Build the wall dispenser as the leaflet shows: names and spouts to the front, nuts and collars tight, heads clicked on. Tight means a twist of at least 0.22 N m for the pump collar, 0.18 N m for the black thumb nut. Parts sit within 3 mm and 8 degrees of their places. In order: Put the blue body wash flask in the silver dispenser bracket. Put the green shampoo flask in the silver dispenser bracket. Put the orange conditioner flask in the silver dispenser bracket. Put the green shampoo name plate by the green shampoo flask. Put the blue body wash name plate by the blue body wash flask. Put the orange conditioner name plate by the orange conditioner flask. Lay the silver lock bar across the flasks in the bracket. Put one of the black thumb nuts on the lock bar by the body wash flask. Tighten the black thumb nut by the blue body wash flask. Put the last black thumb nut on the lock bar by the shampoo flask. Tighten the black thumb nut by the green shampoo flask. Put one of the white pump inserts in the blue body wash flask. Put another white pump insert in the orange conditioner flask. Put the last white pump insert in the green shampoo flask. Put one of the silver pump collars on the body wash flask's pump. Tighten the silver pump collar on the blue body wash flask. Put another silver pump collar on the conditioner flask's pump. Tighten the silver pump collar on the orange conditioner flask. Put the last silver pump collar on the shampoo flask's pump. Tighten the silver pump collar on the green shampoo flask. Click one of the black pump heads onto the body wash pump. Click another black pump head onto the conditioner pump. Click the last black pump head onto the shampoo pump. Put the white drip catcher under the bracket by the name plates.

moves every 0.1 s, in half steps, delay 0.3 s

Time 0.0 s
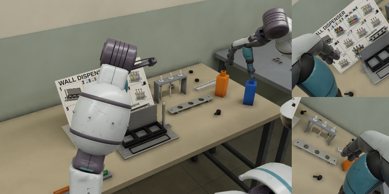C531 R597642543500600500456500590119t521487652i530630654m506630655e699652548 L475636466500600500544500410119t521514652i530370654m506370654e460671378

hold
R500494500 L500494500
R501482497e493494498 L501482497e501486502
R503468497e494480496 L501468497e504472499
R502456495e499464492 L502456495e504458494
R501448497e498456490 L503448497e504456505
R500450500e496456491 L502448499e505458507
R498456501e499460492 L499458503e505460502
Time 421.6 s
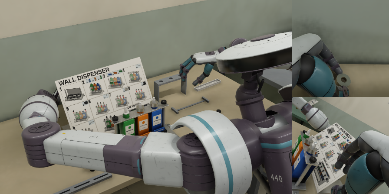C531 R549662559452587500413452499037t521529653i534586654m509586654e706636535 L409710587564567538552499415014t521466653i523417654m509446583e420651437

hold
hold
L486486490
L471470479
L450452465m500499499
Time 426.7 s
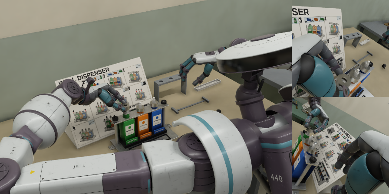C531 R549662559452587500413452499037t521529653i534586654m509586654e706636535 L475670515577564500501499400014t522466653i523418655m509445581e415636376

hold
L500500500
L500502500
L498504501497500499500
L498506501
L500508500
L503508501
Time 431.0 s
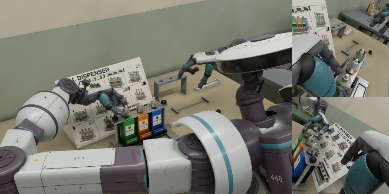C531 R549662559452587500413452499057t522502653i522605655m508555593e706637535 L476676516574564480475499403017t523468653i523416655m509445581e413638390

Rt500511500i500495500 Lm499500507
Rt500511500i500495500
Rt500511500i500496500 Lm500500502
Rt500511500
Rt500501500i500497500 Lm500500501
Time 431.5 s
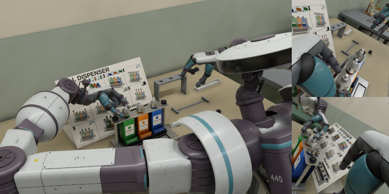C531 R549662559452587500413452499036t521516653i522591655m508555593e706637535 L476676516574564480475499403026t522474653i522409655m508446591e413638390

Rt500505499i501491499m500500497
Rt500501500i500499500m501500500
Rt500501500
Rt500502500m500500502
Ri500502500
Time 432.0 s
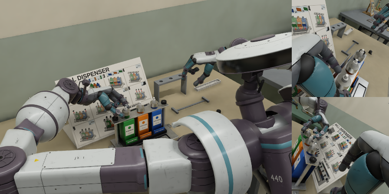C531 R549662559452587500413452499022t522526653i523583654m508555592e706637535 L476676516574564480475499403026t522475653i522409655m508446592e413638390

R497498497
R483490489503496497500
R465480481503492492500
R442468471506488487500
R423460461509484484500e416460560 L498498501
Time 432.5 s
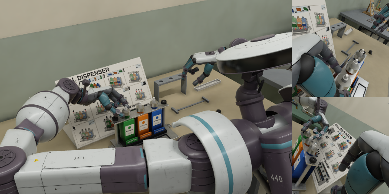C531 R548661558452588500412452497022t522529653i523587655m509555593e705636536 L476676516574564480475499403026t522475653i522409655m508446592e413638390

R409456451510480481500e393448567 L497480499
R400456444510478481500 L499458498501500502500
R396464439507478480500e363444561 L500432496508498510500
R393476438507476480500 L495420487518494519500
R393492438507476480500e349454540 L476432454528488530500
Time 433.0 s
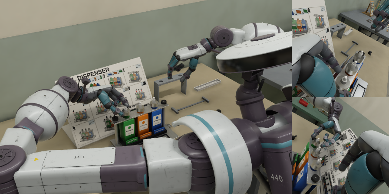C531 R527651547466594500408467480021t522529653i523587655m509555593e679626552 L476671516574564480475499403026t522475653i522409655m508446592e413637390

R393508438506476481500e349462530 L458458422536486540500
R395522437506476481500 L445478401540484543500
R400534440504478481500 L442494394539486541500
R405542446502478482500e358496503 L441506396538486539500
R413548452503478484500 L443514402536486538500e580518339
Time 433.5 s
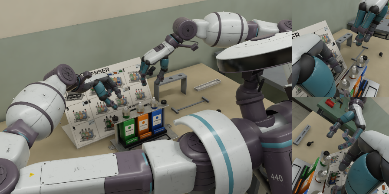C531 R499651530485599500410486458021t522529653i523587655m509555593e638615562 L467658503552585507482518403026t522475653i522409655m508446592e418633363

R431554460501480487500 L450520408534488534500e588522355
R453562471501482491500 L455524416531490531500e589528374
R475554486500484496500 L466522438524492523500
R492544497500488500500 L476516460517494517500
R499526503 L488512479508496510500
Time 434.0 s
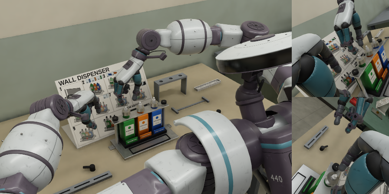C531 R479665519500600500419500441021t522529653i523587655m509555593e607618561 L451662478519589541483544412026t522475653i522409655m508446592e440639322

R501510502
R500500500
hold
hold
R498500501500498500500
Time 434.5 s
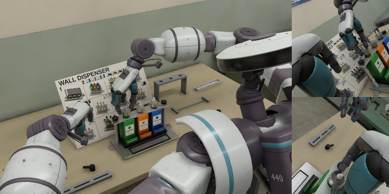C531 R478671518500600500423500437021t522529653i523587655m509555593e604623561 L448664473510587549482550415026t522475653i522409655m508446592e448641314

R497500499500496500500
R497500499500494500500
R497500499500492500500
R498506501500492500500
R500512500501494497500
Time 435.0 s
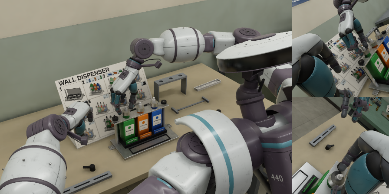C531 R477671518500600500425500434021t522529653i523587655m509555593e603623561 L448664473510587548482549415026t522475653i522409655m508446592e448641314

R500510500
hold
R500500500
hold
hold
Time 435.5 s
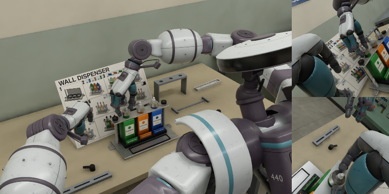C531 R477673518501600500427501431021t522529653i523587655m509555593e602625561 L448664473510587548482549415026t522475653i522409655m508446592e448641314

R500500500499502503500t500504500i500496500
R502500499499508503500
R503500501501530502500i500496500e527472503
R502500499500554500500t500498500i501496500
R504500499500566500500i501496500e539426496
R504500499501568502500t500503500i500498500m500500499
R502500499501566502500t501509499i501494499m500500496 L499500498
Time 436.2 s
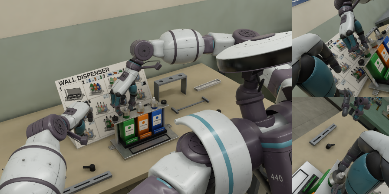C531 R478673518500600500414500449017t521531653i523583655m509554593e606620561 L448664473510587548482549415026t522475653i522409655m508446592e448642314

R503500501501564502500t501513498i501490497
R503500501501566502500m500500496e500474494
R503500501501572502500t502513498i501488497m500500496e487526505
R503498501500576500500m500500496e469532503
R503498501502582499500m500500496
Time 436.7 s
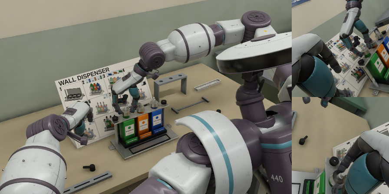C531 R479673518500600499400500501015t520532653i524581655m509555590e610604558 L448664473510587549482550415026t522475653i522409655m508446592e448642314

R503500497502590499500m500500496
R502500495502596499500e415462468
R503500497504600499500m500500496
R503500497503604497500e390474454
R503500497503606497500i502488497m500501497e391478449
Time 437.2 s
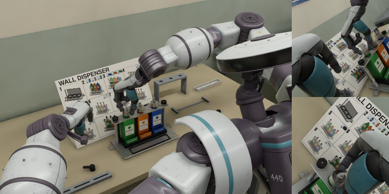C531 R480674518499600498428501569014t520533653i523581655m509555583e596604556 L448664473510587548482549415026t522475653i522409655m508446592e448642314

R500502496502604495500e394456435
R499500496502602495500
R499500496502602495500
R499502498500602496500e430528467
R499500498500584496500e446514469
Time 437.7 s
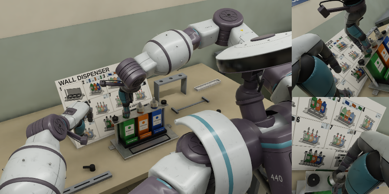C531 R480674518498600499516502599015t520533653i523581655m509556579e571597543 L448664473510587548482549415026t522475653i522409655m508446592e448642314

R499500498500544496500
hold
R502500499499502498500t503510497i501489497m500500499
Rt503506498i501493498
Rt502505499i500494499m500500501
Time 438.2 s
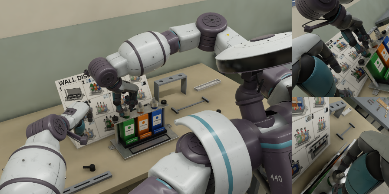C531 R479673517499600500573501568015t520533653i523581655m509556579e561601537 L448664473510587548482549415026t522475653i522409655m508446592e448642314

Rt501503500i500497500m500500501
R498500501502496499500t500501500i500499500
R498500501502494499500t499501500i500501500
R500500500500492500500t499500500
R501500502500474500500i500501500
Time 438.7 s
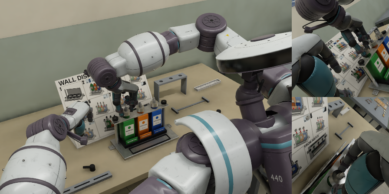C531 R480673517500600500574501568017t521532653i523581655m509556579e561601537 L448664473510587548482549415026t522475653i522409655m508446592e448642314

R501500502500438500500t500499500m500500499e533476513
R503500501500410500500t501496500i500504500
R505498502501398502500t500497500i500504499e573476534
R503500503499396503500i500503499
R501500504499396503500m500499505e594496545
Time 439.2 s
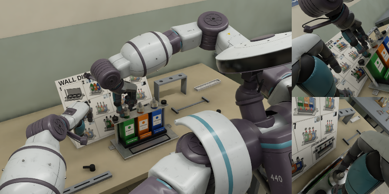C531 R479674518501600500547500588019t520531654i523584655m509556579e567597540 L448664473510587548482550415026t522475653i522409655m508446592e448642314

R499500503499396503500t501501500m500500507
R499498503499396503500m500500507e606520547
R499500503498398501500m500500507
R499498503496400501500m500499506e598536540
R497498503496406501500m500499505e583524528
